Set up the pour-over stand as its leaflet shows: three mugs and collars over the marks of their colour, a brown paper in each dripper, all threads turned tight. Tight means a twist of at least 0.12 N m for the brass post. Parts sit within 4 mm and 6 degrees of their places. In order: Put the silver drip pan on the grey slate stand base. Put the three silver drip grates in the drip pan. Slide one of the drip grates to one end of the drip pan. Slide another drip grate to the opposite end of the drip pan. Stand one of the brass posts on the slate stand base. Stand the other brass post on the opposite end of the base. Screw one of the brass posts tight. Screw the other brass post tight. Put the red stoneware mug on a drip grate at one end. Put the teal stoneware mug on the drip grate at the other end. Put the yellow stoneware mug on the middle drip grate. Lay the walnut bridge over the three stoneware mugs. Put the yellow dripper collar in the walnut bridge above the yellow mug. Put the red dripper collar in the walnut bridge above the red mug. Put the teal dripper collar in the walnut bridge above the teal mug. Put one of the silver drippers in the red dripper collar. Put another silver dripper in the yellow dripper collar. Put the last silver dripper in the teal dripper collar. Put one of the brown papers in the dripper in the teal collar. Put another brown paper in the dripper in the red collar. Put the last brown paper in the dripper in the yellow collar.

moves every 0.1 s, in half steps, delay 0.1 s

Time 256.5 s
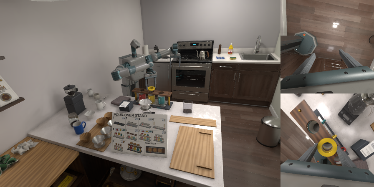C526 R511678643500600500405500468083e430622619 L601666776500600500600500492104e608625856

hold
hold
hold
hold
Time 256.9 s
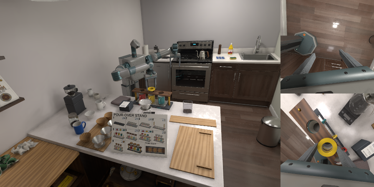C526 R511679643500600500405500468083e430622618 L601666776500600500600500492104e608625856

hold
hold
R496498498
R494498498
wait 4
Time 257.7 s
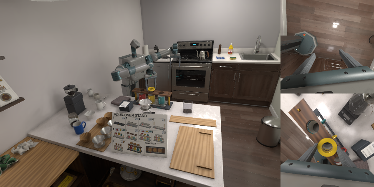C526 R511679642500600500405500468083e430622618 L601666776500600500600500492104e608625856

R496508502486500495500
R496516504472500492500
R496520504473500490500
R496518506
R496512506
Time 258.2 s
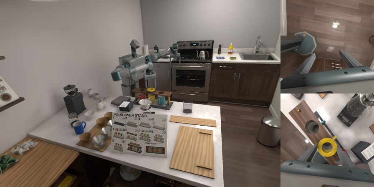C526 R511681643504599488405500468083e429622618 L600666776500600500600500492104e608625856

R496510506500500500500
R496508504510500505500
R498508502520500507500
R498510500524500508500
